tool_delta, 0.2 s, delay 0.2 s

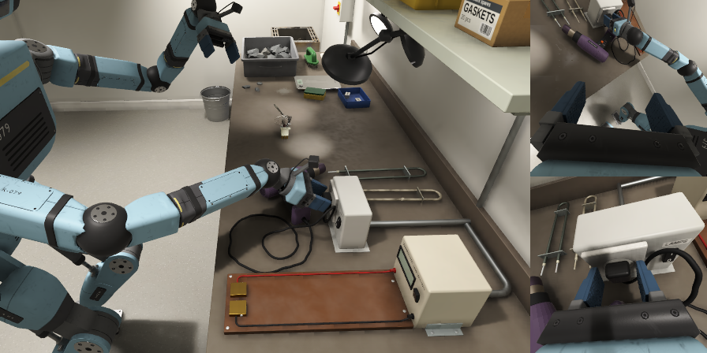R 149 629 746, 87 49 2, 3 0 -100, 52. L -132 351 1085, 34 63 -70, -63 -40 -66, 94. Camera 720, 0 60 80, 100 1 0

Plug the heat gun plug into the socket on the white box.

R499501476500500500505 L500500500
